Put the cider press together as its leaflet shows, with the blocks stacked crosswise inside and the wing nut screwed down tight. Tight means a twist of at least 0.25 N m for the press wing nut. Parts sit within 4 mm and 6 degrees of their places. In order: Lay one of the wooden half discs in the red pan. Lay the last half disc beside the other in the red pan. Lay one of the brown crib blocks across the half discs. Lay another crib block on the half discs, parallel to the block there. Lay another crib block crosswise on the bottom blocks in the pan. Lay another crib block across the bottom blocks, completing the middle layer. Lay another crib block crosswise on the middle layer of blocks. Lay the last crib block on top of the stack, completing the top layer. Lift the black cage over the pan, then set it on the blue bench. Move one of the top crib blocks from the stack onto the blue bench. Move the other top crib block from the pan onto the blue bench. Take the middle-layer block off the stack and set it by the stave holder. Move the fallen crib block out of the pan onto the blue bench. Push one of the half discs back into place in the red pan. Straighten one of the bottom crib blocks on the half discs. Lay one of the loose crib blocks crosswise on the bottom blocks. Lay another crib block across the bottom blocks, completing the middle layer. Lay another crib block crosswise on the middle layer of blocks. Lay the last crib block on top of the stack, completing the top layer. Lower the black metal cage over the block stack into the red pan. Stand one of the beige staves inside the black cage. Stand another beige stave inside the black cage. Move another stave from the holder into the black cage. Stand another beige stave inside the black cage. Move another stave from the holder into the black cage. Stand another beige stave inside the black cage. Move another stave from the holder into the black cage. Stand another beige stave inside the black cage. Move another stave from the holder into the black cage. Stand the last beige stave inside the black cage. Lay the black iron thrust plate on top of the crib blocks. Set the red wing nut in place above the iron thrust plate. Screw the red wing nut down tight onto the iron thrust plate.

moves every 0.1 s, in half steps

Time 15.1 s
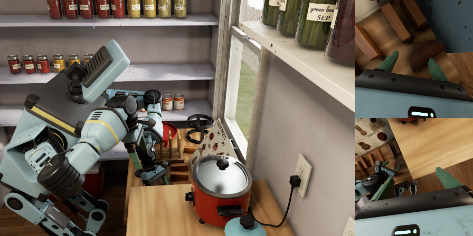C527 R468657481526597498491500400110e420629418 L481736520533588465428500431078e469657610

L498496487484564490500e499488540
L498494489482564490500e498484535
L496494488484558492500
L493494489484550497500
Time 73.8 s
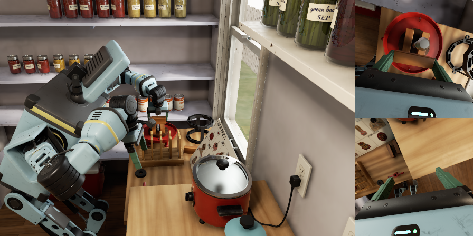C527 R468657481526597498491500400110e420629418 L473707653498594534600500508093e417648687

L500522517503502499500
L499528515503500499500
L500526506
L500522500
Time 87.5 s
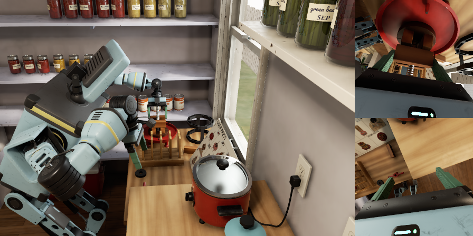C527 R469657481526597498491500400110e420630418 L471715667504578437600502508093e393654693

L500510500
L500508500
L500508500502500501500
hold
hold
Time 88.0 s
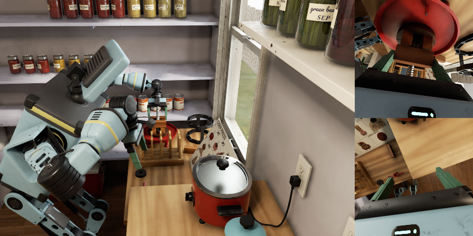C527 R468657481526597498491500400110e420630418 L471715667504578437600501508093e394655693

L502500501500500500500
hold
L500500500
hold
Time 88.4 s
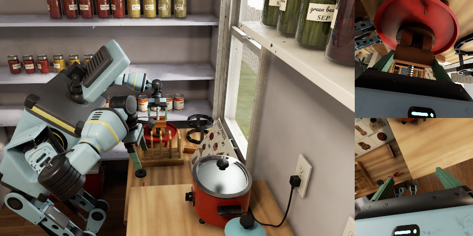C527 R468657481526597498491500400110e420630418 L471715667504578437600501508093e394655693

L500500500500500500510
L500500500500500500509
hold
hold
hold
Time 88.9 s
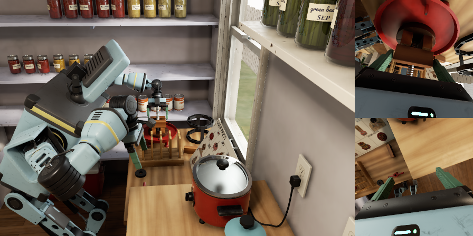C527 R468657481526597498491500400110e420630418 L471715667504578437600501508102e394654693

L500480500502500501500
L498452499
L507438479504502499500
L520442454510506501500
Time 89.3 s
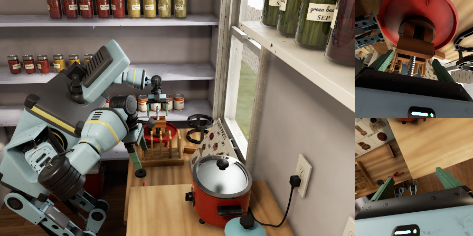C527 R468657481526597498491500400110e420630418 L471707666504579439600501508102e392654693

L533452431516508501500
L541460419520508503500
L545466414523508502500
L547474413523510502503
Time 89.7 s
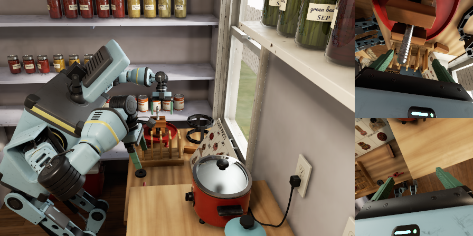C527 R468657481526597498491500400110e420630418 L479698649500587451600501502102e403654691

L556492418523510500500
L566512426525510500504e601494465
L574536441526510498500
L575554456526510498500
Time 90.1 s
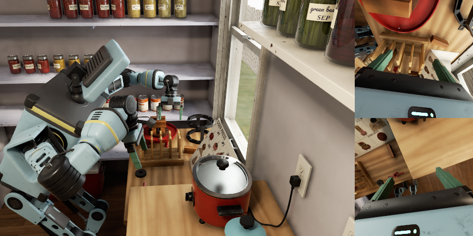C527 R468657481526597498491500400110e420629418 L491698635498594466600501495106e424653684

L572570470524508498500
L573576479522508497500
L573580485522508497500
L571582485522508497504
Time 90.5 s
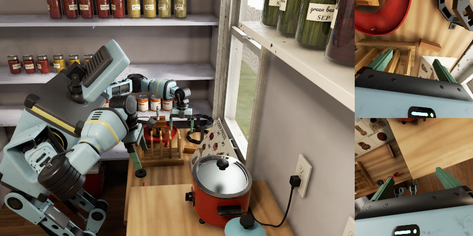C527 R468657481526597498491500400110e420629418 L509715628498599485599501488106e441657672

L569578486522508497500
L566572487520506496500
L548552491514504496500
L525528496508504496500
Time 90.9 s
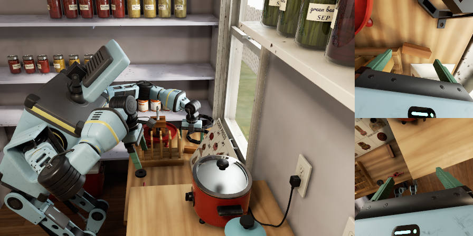C527 R469657481526597498491500400110e420629418 L522729624499600499599501483110e453662658

L508510503
L501506503
hold
hold
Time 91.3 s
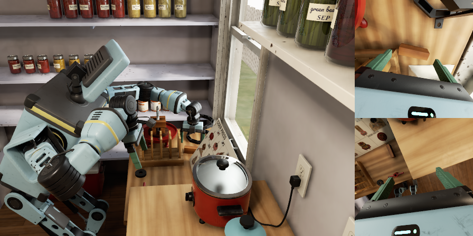C527 R468657481526597498491500400110e420629418 L523731624500600500598500482110e454663657

hold
L500522500
L501544498502500501500
L501552498e506516487
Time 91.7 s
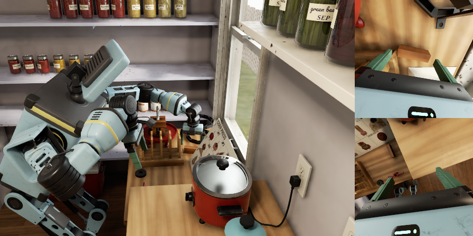C527 R468657481526597498491500400110e420630418 L523735624500600500598500482110e454665656

L502546501
L500534500
L500522500
hold
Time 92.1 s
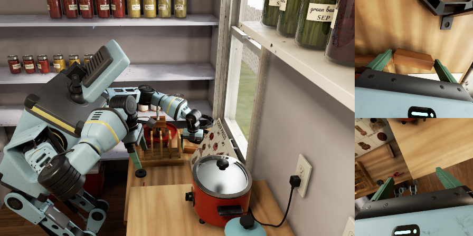C527 R468657481526597498491500400110e420630418 L523743624500600501598500482110e455668654

L500502500
L500500500
hold
L500500500500500500474
hold
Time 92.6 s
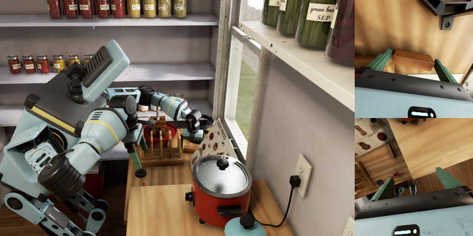C527 R468657481526597498491500400110e420630418 L523743624500600501598500482110e455668654

hold
hold
L500496500
L500470500
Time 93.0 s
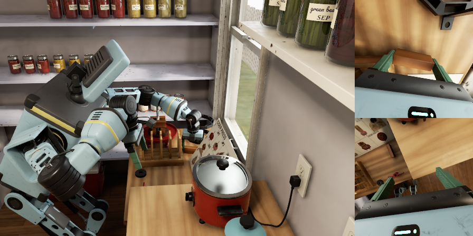C527 R468657481526597498491500400110e420630418 L523743624500600501598500482093e455668654

L500438500500502500500
L500414500500510500500
L499406497500520500500
L499400497497526501500
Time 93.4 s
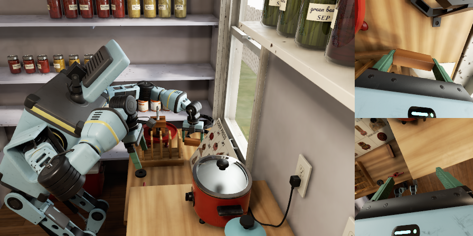C527 R468657481526597498491500400110e420630418 L523727624500600501597500475093e454661657

L498398499497530501500
L488400504500532500500
L475406506500534500500e481456523
L453424513500536500500e470464536
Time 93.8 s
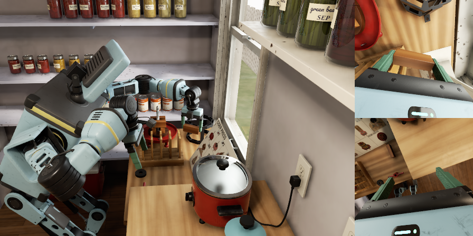C527 R469657481526597498491500400110e420630418 L521708624500600500590500456093e452652661

L434444519500536500500e455474550
L417468526500534500500
L407486531499532502500
L402496532499530502500
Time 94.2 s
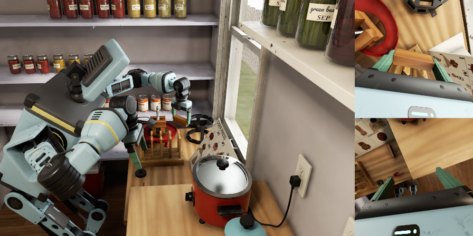C527 R468657481526597498491500400110e420629418 L504697630500600501573500432093e440649673

L400500531499528502500
L400502531500528500500
L400502531500530500500
L400502531499530502500
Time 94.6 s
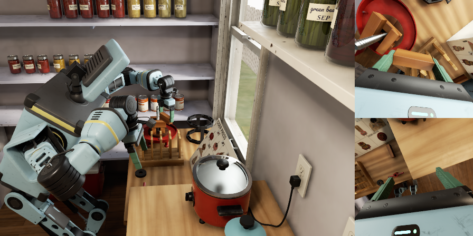C527 R468657481526597498491500400110e420629418 L483697637501600501557500418093e422650685

L400502531499528502500
L402502532499528502500
L402502532500528500500
L408500534498530499500e398512519
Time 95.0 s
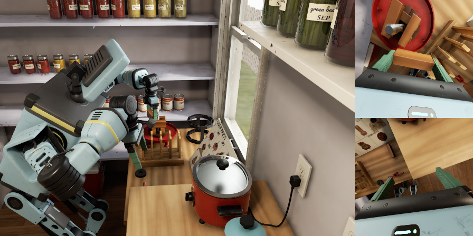C527 R468657481526597498491500400110e420629418 L462697644501600501538500407093e401652692

L425500539497532501500e405514511
L473500552500532500500e445510506
L521502560500532500500e489502502
L548510551500524500500e519500500
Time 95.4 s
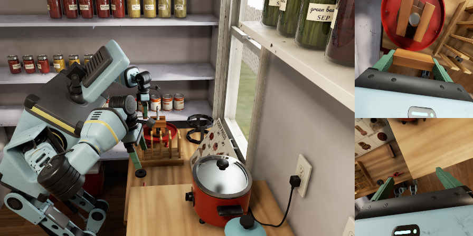C527 R468656481526597498491500400110e420630418 L455697655500600500515500401093e388654693

L551516537502516501500
L535512521503508499500
L518504510501504498500
L508500503
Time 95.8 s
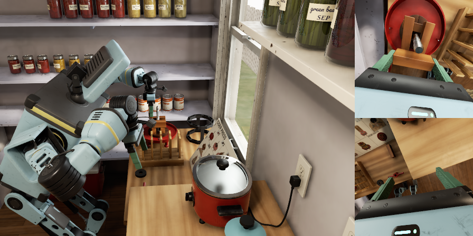C527 R469657481526597498491500400110e420630418 L463699660500600500507500400093e393654693

L504500501
hold
hold
hold
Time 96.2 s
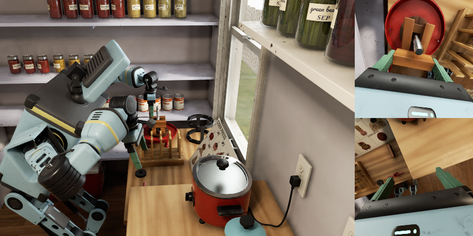C527 R468657481526597498491500400110e420630418 L463699661500600500506500400093e393654693

L513508500503498499500
L523518502503496497500
L518526502
L508528503
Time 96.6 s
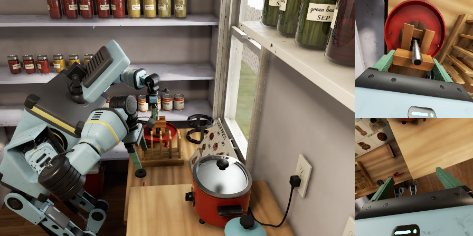C527 R469657481526597498491500400110e420630418 L467704661501600502508501400093e395654693

L502522501
L500514500
L500510500
L500508500
L500508500500500500500
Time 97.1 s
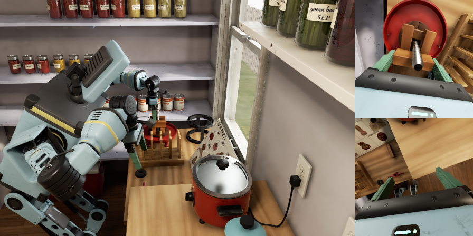C527 R468657481526597498491500400110e420630418 L467706661502600502508502400093e395654693

hold
hold
L500504500
L500502500
L498500499
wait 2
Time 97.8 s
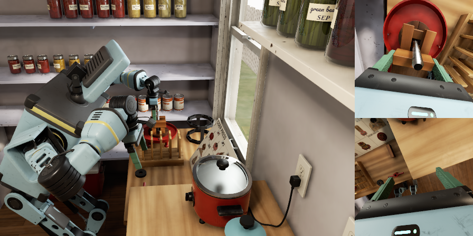C527 R468657481526597498491500400110e420630418 L466706661502600502508502400093e395654693

L498502499500500500510
L498502499500500500509
hold
hold
L501494498
